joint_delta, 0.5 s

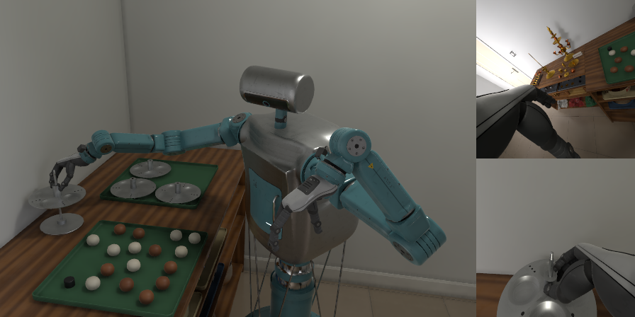R joints 71 46 -43 70 35 -61 85, 732 -439 156, 51 31 -80, 54 -84 1, 18, tips 15 31 124, 21 66 124, 4 63 125. L joints 1 82 65 121 94 -107 25, 358 440 345, 0 0 -100, -100 0 0, 96, tips 15 12 123, 21 -106 124, 4 -106 125. Torso joints 223. Base. Camera 856 1058 841, -46 -80 -38, -87 49 2

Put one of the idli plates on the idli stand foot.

R437479475444468603533485t502519493i500491498m500490495 L500501500500500500500500 B500500500
